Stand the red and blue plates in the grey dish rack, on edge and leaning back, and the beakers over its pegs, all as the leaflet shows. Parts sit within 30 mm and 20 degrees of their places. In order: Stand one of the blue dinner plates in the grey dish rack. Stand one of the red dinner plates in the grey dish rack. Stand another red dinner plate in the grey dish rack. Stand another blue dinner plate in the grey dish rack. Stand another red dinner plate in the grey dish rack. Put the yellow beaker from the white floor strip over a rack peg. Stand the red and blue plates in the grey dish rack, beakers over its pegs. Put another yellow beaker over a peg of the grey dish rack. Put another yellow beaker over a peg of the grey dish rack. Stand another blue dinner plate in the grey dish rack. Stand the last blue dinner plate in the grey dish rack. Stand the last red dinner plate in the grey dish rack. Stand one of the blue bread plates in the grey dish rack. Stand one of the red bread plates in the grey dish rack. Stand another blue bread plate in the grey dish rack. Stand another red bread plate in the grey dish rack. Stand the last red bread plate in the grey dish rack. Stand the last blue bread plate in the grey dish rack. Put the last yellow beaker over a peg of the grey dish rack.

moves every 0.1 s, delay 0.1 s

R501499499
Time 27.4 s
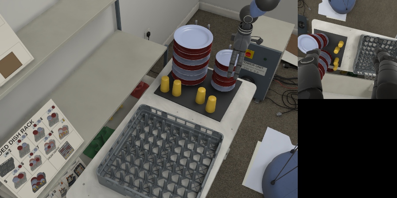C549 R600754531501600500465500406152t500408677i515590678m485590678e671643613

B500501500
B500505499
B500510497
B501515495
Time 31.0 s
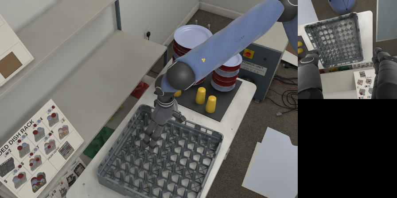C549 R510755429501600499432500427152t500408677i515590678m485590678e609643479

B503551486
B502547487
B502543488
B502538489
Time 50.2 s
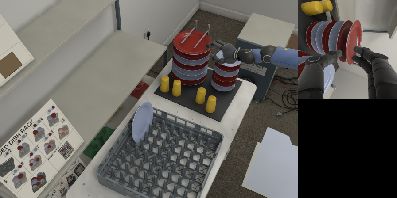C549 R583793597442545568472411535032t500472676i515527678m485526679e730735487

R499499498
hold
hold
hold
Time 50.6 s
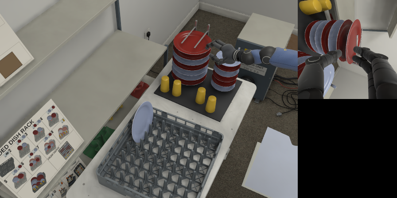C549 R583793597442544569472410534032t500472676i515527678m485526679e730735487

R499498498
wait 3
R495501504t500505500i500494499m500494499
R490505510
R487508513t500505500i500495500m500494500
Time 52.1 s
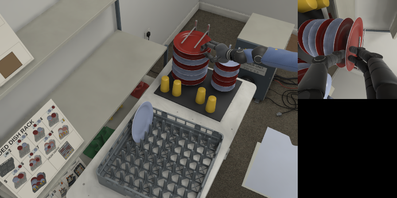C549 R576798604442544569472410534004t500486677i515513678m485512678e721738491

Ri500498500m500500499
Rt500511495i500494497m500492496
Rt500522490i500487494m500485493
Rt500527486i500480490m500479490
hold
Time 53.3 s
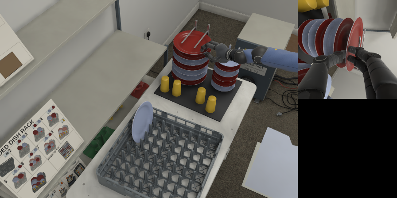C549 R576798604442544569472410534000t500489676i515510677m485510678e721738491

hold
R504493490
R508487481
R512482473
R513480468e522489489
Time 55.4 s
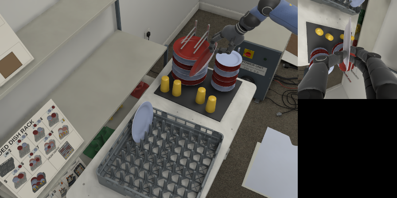C549 R579763562453586520418449527000t500491675i515511678m485510678e712715495

R465506459502472495500e476485507
R464505458503472496500e471488508
R463505458503472496500e468487508
R462505457503472496500e465482507
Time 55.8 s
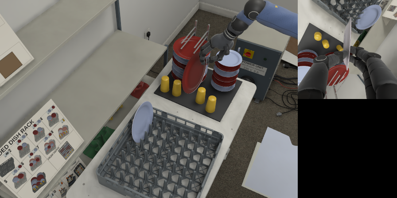C549 R565766546454589504411455490000t500491675i515511678m485510678e702708498

R461503457503472497500e463480506
R461503457504472497500e461476504
R462503457504472496500t500521489i500479489m500477488e456479504
R462503457504473496500e454482503
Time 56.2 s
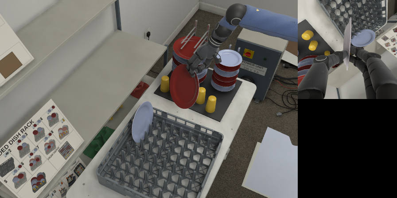C549 R549769528460591491421461453000t500491675i515511678m485510678e686699501

R461503457504473497500e450480501
R461503457505472497500e449474497
R461503457505472497500e447476495
R461503457505472497500e444482494
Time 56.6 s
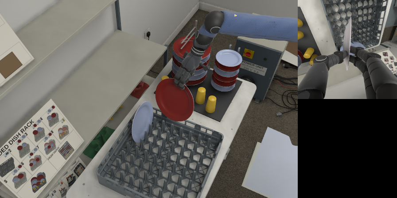C549 R533771511471594483444469423000t500491675i515510678m485510678e666689501

R460503459505473498500e443487493
R460503460505473498500e443489491
R459505460505473498500t500520490e440488487
R458505461505473499500e439488484
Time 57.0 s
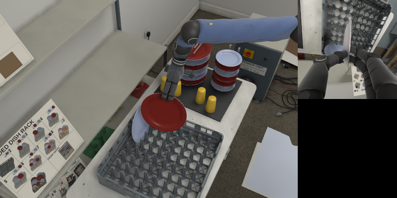C549 R517774494482596481479477405000t500491675i515510678m485510678e642681497

R457504462505472500500
R459504464505472500500
R458505466505473500500
R457506467506473501500e442491472
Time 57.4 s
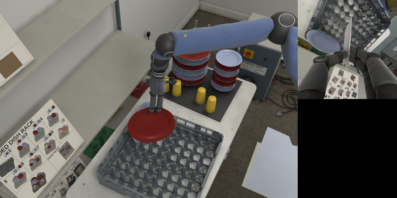C549 R499777478491598482518484403000t500491675i515510678m485510678e617676489

R457506469506473501500
R457505471505472502500
R457506474505473502500
R457507476505473503500
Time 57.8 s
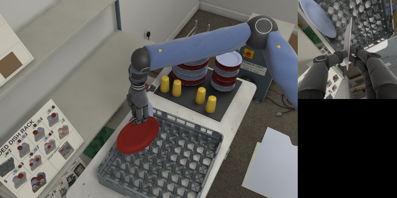C549 R481780466496599486555491417000t500490675i515510678m485510678e594672477

R460506480505474503500
R464505484504476504500
R471504488503481503500
R480502491502487503500
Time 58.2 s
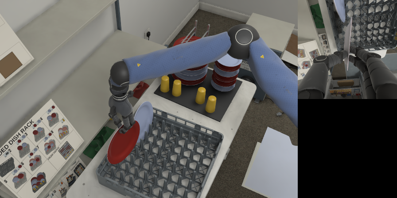C549 R464784458497600491582497443000t500490675i515510678m485510678e576672464

R489500495502493502500
R496499498501497501500
hold
hold
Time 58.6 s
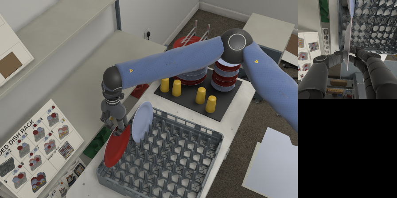C549 R458785456496600492589500455000t500490675i515510678m485510678e571672459

hold
hold
R500506500499499498500
R501516501497499495500
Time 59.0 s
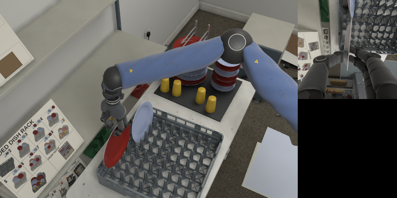C549 R458785456496600492589500455000t500490675i515510678m485510678e571672459

R501529501
R501537500499500498500
R503538499
R503536497
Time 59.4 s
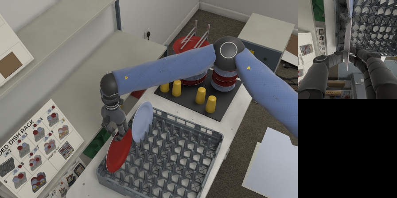C549 R459798456501599489590494456000t500490675i515510678m485510678e566680459

R502527497t500519491i500478489m500476488
R501518497
R501508498
hold
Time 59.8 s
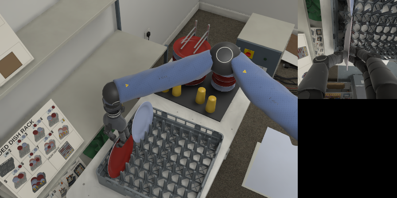C549 R459809456501599489590494456000t500490675i515510678m485510678e565687461

hold
hold
Rt500515493i500484492m500482491
R501498498t500505498i500494498m500494498
Rt500499500i500501500m500501500
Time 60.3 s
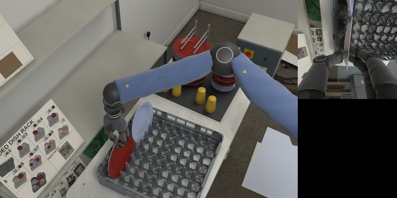C549 R460810456501599489590494456000t500490675i515510678m485510678e565688461

R502495498t500498500i500502500m500502500
R501486498t500497499i500503499m500503499
R502477499500501499500t500497499i500504499m500503499
R505472502498509498500t500488501i500511500m500512500
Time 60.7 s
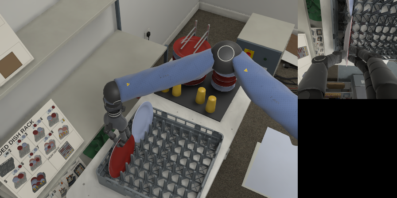C549 R460806456501599489589494456004t500486675i515513678m485513678e566686462

R509473506496518496500t500487501i500513500m500513500
R512481509494524495500t500490501
R513491509493526495500i500505500
R513496509493527495500t500498500
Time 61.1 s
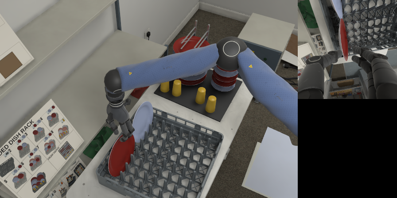C549 R464797459502598483574487434029t500474676i515525678m485525678e570684464

R514497509493527495500
R517498513493527496500t500499500e518508518
R521498518493527497500e527507523
R526498524492528498500e538515531
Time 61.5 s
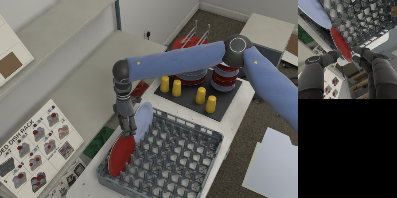C549 R470796464500596473542475413031t500472676i515526678m485526678e578689473

R530500531492528500500
R533501537492527501500
R535500540492527502500
R537501541492527503500
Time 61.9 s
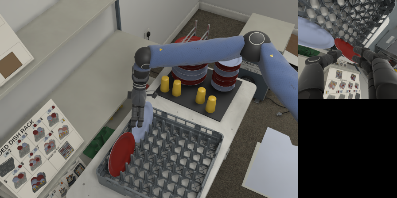C549 R483797478487593465505465406031t500472676i515526678m485526678e599696488

R537501542492526504500e569528529
R538501544492526504500e569529524
R539501545493526505500e571534520
R541501548493527505500
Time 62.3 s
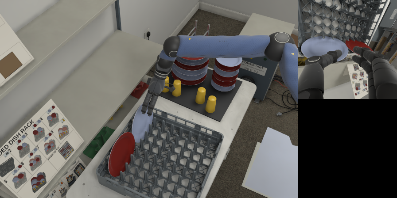C549 R498797497469587463472454416031t500472676i515526678m485526678e629707501

R542502549493527506500
R542502550493527507500
R543502551493527507500
R543501551494527507500e566523498
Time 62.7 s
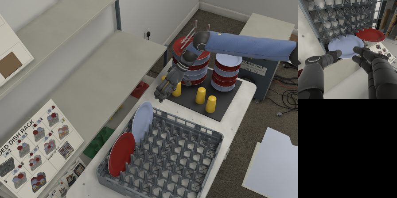C549 R515798519448581471446443437031t500472676i515526678m485526678e660720505

R543502550495527508500e565521493
R542502549495527508500e560521491
R542502548495527508500e555521489
R540502547496528508500e551518487
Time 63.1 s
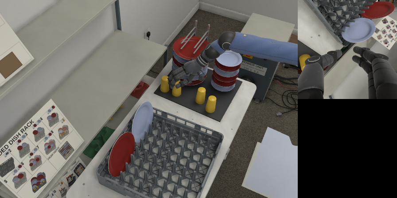C549 R532800541433573488433433467032t500472676i515526678m485526678e687728503

R539501545497528509500e549515485
R538502543498528509500
R538502541498528509500
R536502539499528509500
